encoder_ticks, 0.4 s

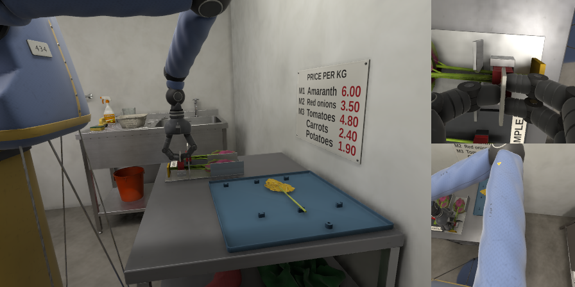R joints 93 -2 -112 112 -69 -4 19, 489 189 78, -2 -1 -100, -100 -7 2, 0, tips 0 -12 157, 15 9 159, -15 9 159. Torso joints 796. Base. Camera 614 -782 368, 3 97 -23, 100 -4 -6
3102,2024,779,3325,1262,1997,2260,0,0,-12,157,15,9,159,-15,9,159,796,0,0,2048

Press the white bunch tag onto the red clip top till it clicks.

3101,2028,782,3326,1265,1999,2257,0,0,4,147,15,-5,151,-15,-5,151,796,0,0,2048
